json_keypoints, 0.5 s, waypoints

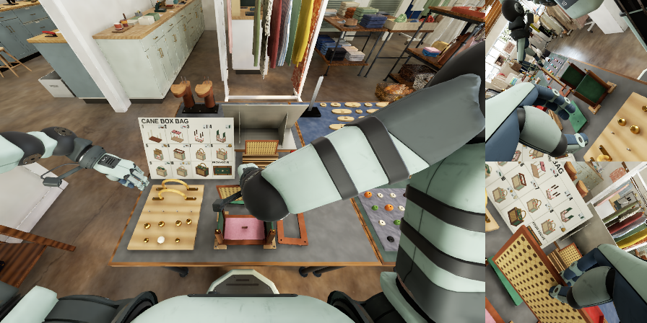R 382 -7 258, 7 -2 -100, 98 16 7, 0, tips 13 30 105, 17 43 106, 4 43 104, -11 40 102. L 387 325 250, -3 -17 -98, 14 97 -17, 30, tips 12 -18 105, 20 -60 105, 5 -61 106, -8 -34 56. Base. Head 0 50. Camera 130 2 679, 64 0 -77, 0 -100 0
{"right": {"points": [373.3, -3.9, 377.5, 372.4, -8.2, 257.1, 392.2, -5.0, 258.5], "thumb": [12.8, 30.1, 105.0], "index": [17.0, 43.1, 105.6], "middle": [4.0, 42.6, 104.5], "ring": [-10.6, 40.2, 102.0]}, "left": {"points": [390.3, 345.7, 368.6, 390.7, 349.5, 246.1, 383.6, 300.7, 254.8], "thumb": [12.2, -17.9, 104.7], "index": [19.8, -60.3, 105.3], "middle": [4.9, -61.0, 105.7], "ring": [-8.3, -33.6, 55.5]}, "base": [0.0, 0.0, 0.000], "head": [-0.001, 0.879]}

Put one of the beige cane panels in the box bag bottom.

{"right": {"points": [386.6, -0.2, 364.0, 375.1, -6.3, 244.3, 395.3, -3.4, 244.0], "thumb": [13.9, 43.1, 100.4], "index": [16.8, 38.3, 103.8], "middle": [4.1, 40.9, 103.6], "ring": [-10.2, 38.1, 102.0]}, "left": {"points": [390.6, 345.4, 368.7, 391.1, 349.1, 246.2, 384.0, 300.4, 254.9], "thumb": [12.4, -17.8, 104.7], "index": [19.8, -60.0, 105.3], "middle": [4.9, -61.1, 105.6], "ring": [-8.3, -33.6, 55.6]}, "head": [0.001, 0.879]}
